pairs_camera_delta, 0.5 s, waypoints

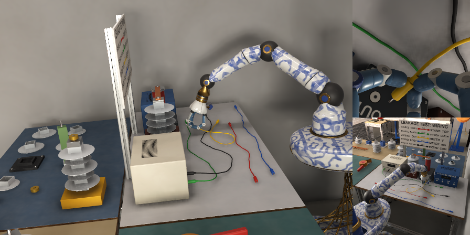R 82 52 2025, -29 91 30, 23 37 -90, 7, tips 0 -14 132, 7 7 131, -6 7 130. Base. Camera 787, -9 -94 -34

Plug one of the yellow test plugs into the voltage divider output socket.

position x=-18 y=+7 z=+11 rotation rx=+0.6 ry=-0.2 rz=+0.4 grip=-7 thumb thumb_x=+0 thumb_y=+13 thumb_z=-8 index index_x=-11 index_y=-10 index_z=-10 middle middle_x=+9 middle_y=-9 middle_z=-9 | base forward=+0 left=+0 turn_left=+0.0
